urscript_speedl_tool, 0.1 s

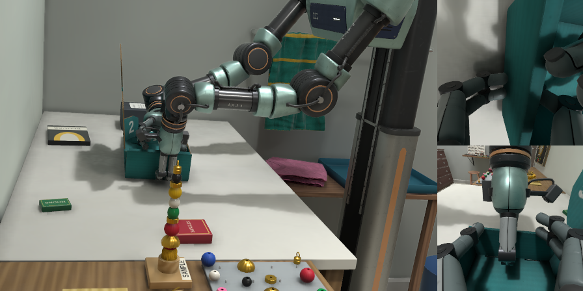R -96 374 1320, 21 27 -94, -96 -13 -26, 77, tips 0 -48 145, 12 45 147, -12 46 147. L -96 449 1314, -14 93 35, -19 -38 91, 8, tips 0 14 129, 12 -11 131, -12 -12 131. Base. Camera 1270, 3 27 96, 99 -11 0

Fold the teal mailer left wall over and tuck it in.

speedl(in_tool([0.000, 0.000, 0.000, 0.00, 0.00, 0.00]), a=5) # right
rq_move(103) # right
set_thumb([0.000, 0.000, 0.000]) # right
set_index([0.000, 0.000, 0.000]) # right
set_middle([0.000, -0.012, 0.000]) # right
speedl(in_tool([0.000, 0.000, 0.000, 0.00, 0.00, 0.00]), a=5) # left
rq_move(255) # left
set_thumb([0.000, -0.011, -0.010]) # left
set_index([0.000, 0.000, 0.000]) # left
set_middle([0.000, 0.000, 0.000]) # left
set_base([0.000, 0.000, 0.00])
